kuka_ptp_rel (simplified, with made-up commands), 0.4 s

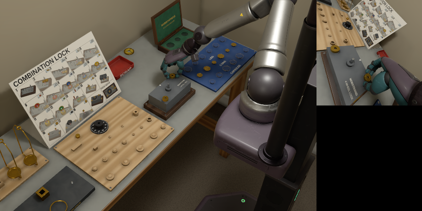R joints 70 66 52 104 141 -16 139, 512 -143 86, 0 0 -100, 85 53 0, 26, tips 15 26 124, 24 67 125, 6 67 125, -11 42 56, -22 41 51. Torso joints 791. Base. Camera -230 985 1272, 41 -57 -71, -81 -59 0

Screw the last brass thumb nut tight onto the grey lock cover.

PTP_REL {A1 2.96, A2 6.53, A3 6.76, A4 -4.56, A5 -1.56, A6 -11.87, A7 -11.25}
GRIP(26.8)
SET_thumb({thumb_x 0.0, thumb_y -1.4, thumb_z 0.0})
SET_ring({ring_x 0.3, ring_y -1.7, ring_z 7.7})
SET_little({little_x 0.1, little_y -1.2, little_z 5.8})
